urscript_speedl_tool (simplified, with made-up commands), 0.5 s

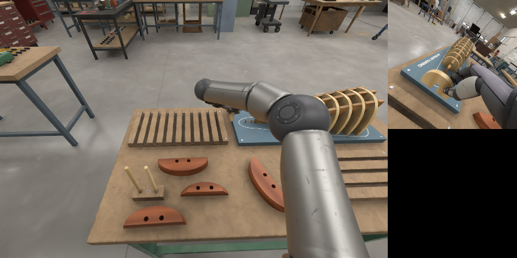R 160 423 508, 17 94 30, 98 -18 3, 7, tips 13 31 105, 20 51 105, 5 50 105, -8 35 47. Base. Camera 541, 0 72 69, 100 0 0

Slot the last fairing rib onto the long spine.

speedl(in_tool([0.003, 0.211, 0.007, -0.01, 0.00, 0.00]), a=5)
rq_move(255)
set_thumb([0.000, 0.000, 0.000])
set_index([0.000, 0.000, 0.000])
set_middle([0.000, 0.000, 0.000])
set_ring([0.000, 0.000, 0.000])
set_base([0.000, 0.000, 0.000])
